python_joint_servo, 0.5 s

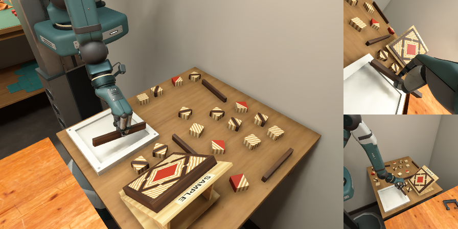R joints 18 33 137 -33 -16, 478 -134 82, 4 -19 -98, 99 -10 6, 2, tips 15 35 123, 16 58 124, 7 45 63. Torso joints 760. Base. Camera 913 -381 575, -51 54 -67, 73 68 0
arm.servo_j([0.322, 0.582, 2.399, -0.568, -0.278])
arm.gripper.move(0.002)
arm.move_thumb(0.015, 0.035, 0.123)
arm.move_index(0.016, 0.058, 0.124)
arm.move_middle(0.007, 0.045, 0.063)
torso.move(0.760)
base.move(0.000, 0.000, 0.000)

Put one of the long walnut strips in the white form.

arm.servo_j([0.323, 0.715, 2.293, -0.482, -0.238])
arm.gripper.move(0.000)
arm.move_thumb(0.016, 0.041, 0.121)
arm.move_index(0.017, 0.052, 0.122)
arm.move_middle(0.007, 0.044, 0.064)
